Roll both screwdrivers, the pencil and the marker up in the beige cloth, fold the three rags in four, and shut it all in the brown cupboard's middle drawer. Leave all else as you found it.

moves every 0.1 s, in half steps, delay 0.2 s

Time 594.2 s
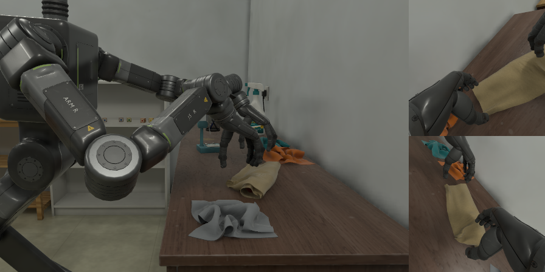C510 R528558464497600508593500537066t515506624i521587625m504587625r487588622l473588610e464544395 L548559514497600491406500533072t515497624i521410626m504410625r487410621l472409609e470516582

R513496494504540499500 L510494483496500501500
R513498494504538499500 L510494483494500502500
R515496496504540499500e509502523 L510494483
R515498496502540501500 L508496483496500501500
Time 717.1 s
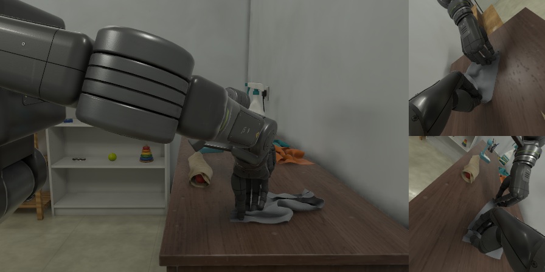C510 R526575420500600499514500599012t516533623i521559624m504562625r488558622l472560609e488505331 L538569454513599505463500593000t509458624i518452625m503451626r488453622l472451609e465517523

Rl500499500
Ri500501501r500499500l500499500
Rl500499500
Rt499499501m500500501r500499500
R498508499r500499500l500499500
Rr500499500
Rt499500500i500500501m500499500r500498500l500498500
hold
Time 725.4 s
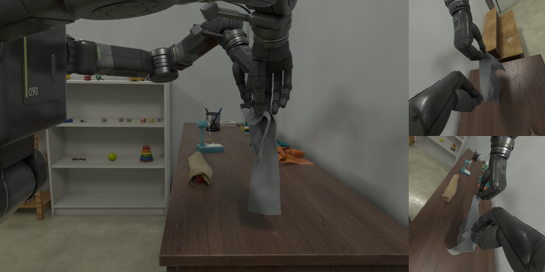C510 R532518411500600500523500597000t516539624i522554626m504553625r488548621l473550609e485477324 L531518448504600503445500584000t509458624i518452625m503451626r488453622l472451609e470495524

hold
hold
hold
hold
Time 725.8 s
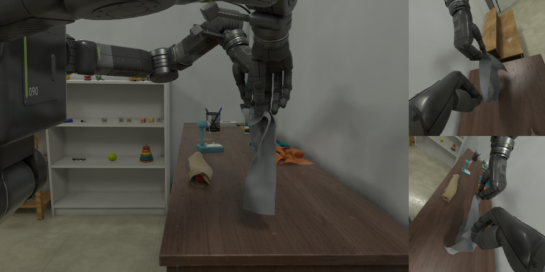C510 R532518411500600500523500597000t516539624i522554626m504553625r488548621l473550609e485477324 L531518448504600503445500584000t509458624i518452625m503451626r488453622l472451609e470495524

hold
hold
hold
hold
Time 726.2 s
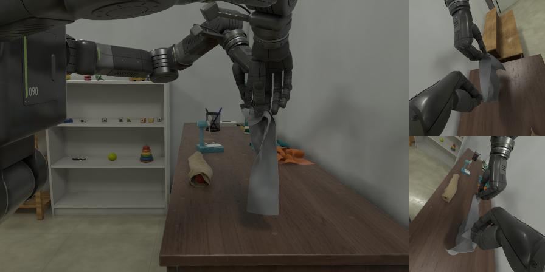C510 R532518411500600500523500597000t516539624i522554626m504553625r488548621l473550609e485477324 L531518448504600503445500584000t509458624i518452625m503451626r488453622l472451609e470495524

hold
hold
hold
hold
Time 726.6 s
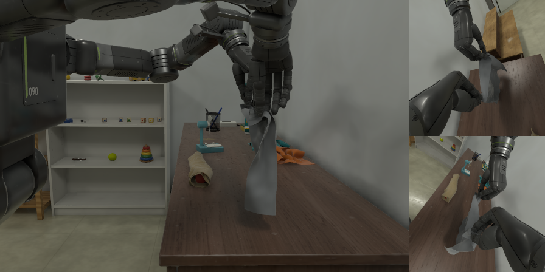C510 R532518411500600500523500597000t516539624i522554626m504553625r488548621l473550609e485477324 L531518448504600503445500584000t509458624i518452625m503451626r488453622l472451609e470495524

hold
hold
hold
hold
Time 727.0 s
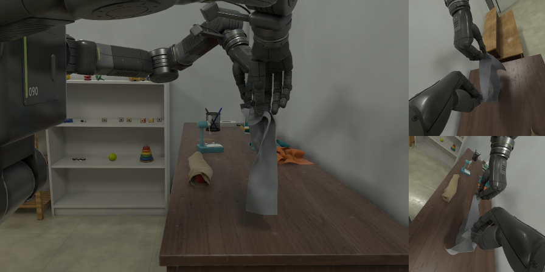C510 R532518411500600500523500597000t516539624i522554626m504553625r488548621l473550609e485477324 L531518448504600503445500584000t509458624i518452625m503451626r488453622l472451609e470495524

hold
hold
hold
hold
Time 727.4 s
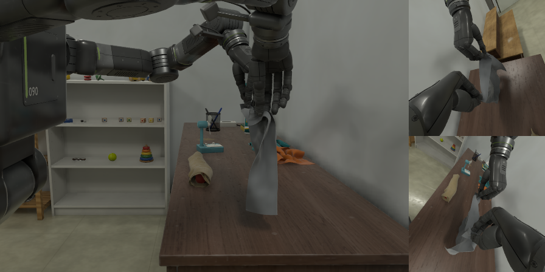C510 R532518411500600500523500597000t516539624i522554626m504553625r488548621l473550609e485477324 L531518448504600503445500584000t509458624i518452625m503451626r488453622l472451609e470495524

hold
R498502499 L498500499
R499506498 L500506500500498500500
R501516498 L502516499
R504526499 L504526501
R506534500 L506532500
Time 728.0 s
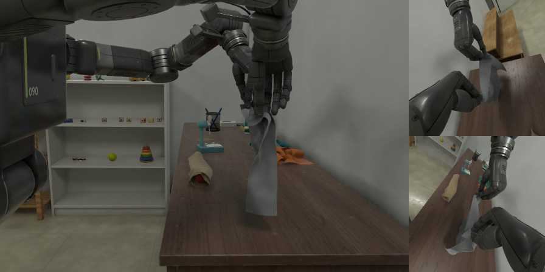C510 R532520411500600500523500597000t516539624i522554626m504553625r488548621l473550609e485478324 L531520448504600503444500583000t509458624i518452625m503451626r488453622l472451609e470496524

R511536501 L509536502
R516536504 L516536504499498498500
R520534505e509514516 L519534507
R521534509 L523532508
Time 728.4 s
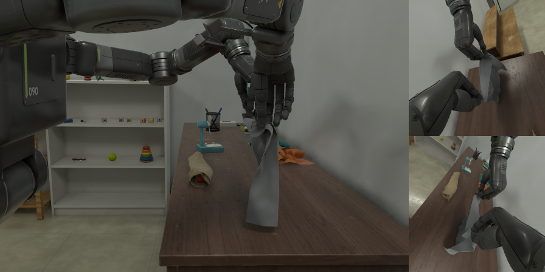C510 R534526411500600500523500597000t516539624i522554626m504553625r488548621l473550609e486482325 L533526449504600503444500583000t509458624i518452625m503451626r488453622l472451609e470499524

R525532507 L526532509
R526530509 L525532507
R526530509 L526530509
R526530509 L526530509
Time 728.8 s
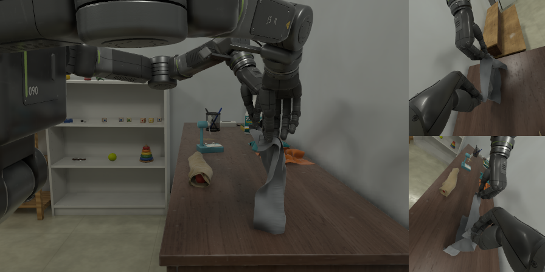C510 R539533413500600500522500597000t516539624i522554626m504553625r488548621l473550609e488485329 L538533450504600503444500583000t509458624i518452625m503451626r488453622l472451609e470502523

R526530509 L527530509
R527528509499502498500 L527530509
R529528508 L529526508
R531528506 L529526508
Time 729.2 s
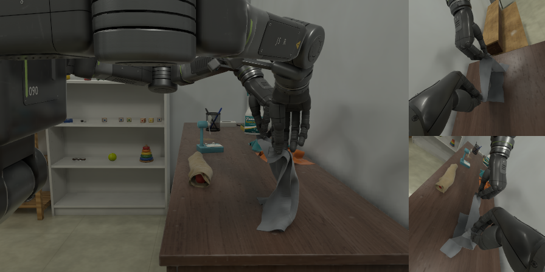C510 R544539415500600500523500597000t516539624i522554626m504553625r488548621l473550609e490489334 L543539452504600503444500583000t509458624i518452625m503451626r488453622l472451609e471505521

R530524504 L531524506
R532524503 L532524503
R534524503 L534522503
R535524505 L534522503
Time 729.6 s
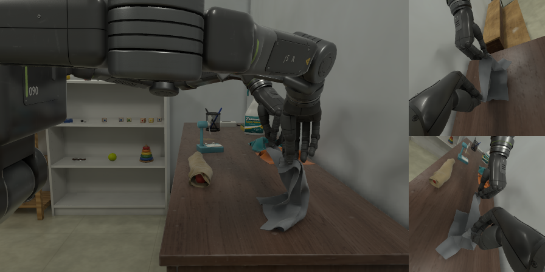C510 R551545416500600500523500597000t516539624i522554626m504553625r488548621l473550609e492493340 L549545454504600503444500583000t509458624i518452625m503451626r488453622l472451609e473507517

R534522503 L535522505
R534522503 L534522503
R534522503 L534522503
R535522505 L534522503e520500467
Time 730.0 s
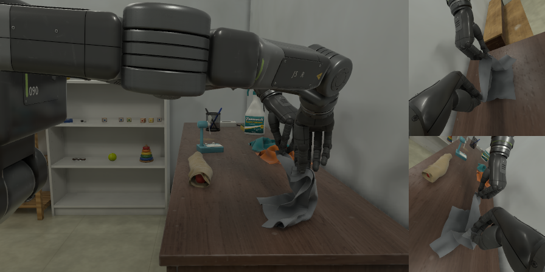C510 R558549417500600500523500597000t516539624i522554626m504553625r488548621l473550609e493497348 L557549455504600503444500583000t509458624i518452625m503451626r488453622l472451609e476509512

R534522503 L534524503e519498465
R530522502 L530520504
R525516501 L526516503
R515510502e491496607 L519510501
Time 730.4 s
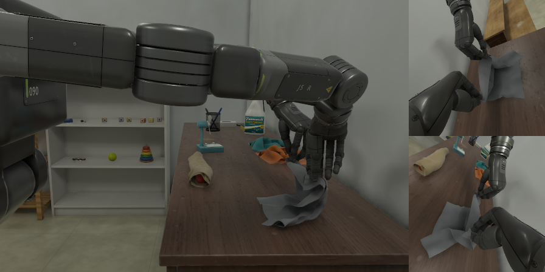C510 R565554418500600500523500597000t516539624i522554626m504553625r488548621l473550609e493500361 L564554456504600503444500583000t509458624i518452625m503451626r488453622l472451609e480509506

R504504501e488492603 L511506501
R496500499e491494569 L504500499
Re497500526
Re501502504
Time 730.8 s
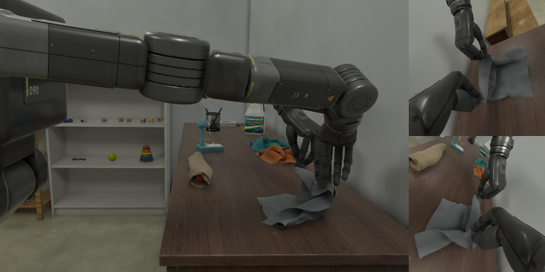C510 R568557419500600500523500597000t516539624i522554626m504553625r488548621l473550609e491499379 L567557456504600502444500583000t509458624i518452625m503451626r488453622l472451609e481509503

hold
hold
hold
hold
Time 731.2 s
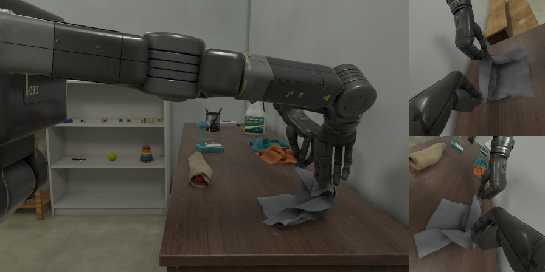C510 R568557419500600500523500597000t516539624i522554626m504553625r488548621l473550609e491499380 L568557456505600503444500583000t509458624i518452625m503451626r488453622l472451609e481509503

hold
hold
L497496497
hold
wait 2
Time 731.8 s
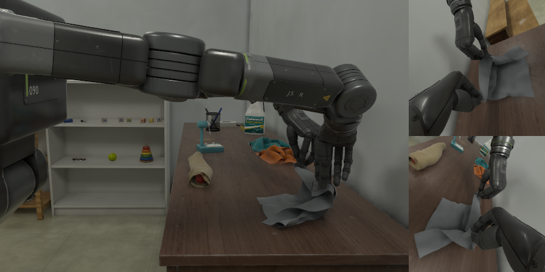C510 R568557419500600499523500597000t516539624i522554626m504553625r488548621l473550609e491499380 L567557456505600503444500583000t509458624i518452625m503451626r488453622l472451609e481509503

R496492495e510502455 L497492497
R494486493e517502420 L496486495
R492474488502500499500e516500412 L493476491
R487466485 L492466486500502500500
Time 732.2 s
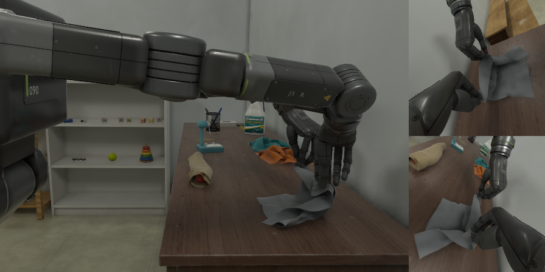C510 R569556419500600499523501597000t516539624i522554626m504553625r488548621l473550609e492499373 L567556456505600503444501583000t509458624i518452625m503451626r488453622l472451609e481509503

R485456485 L490456486
R485450485 L490450486
R487446485 L489446484
R489446482 L489448482
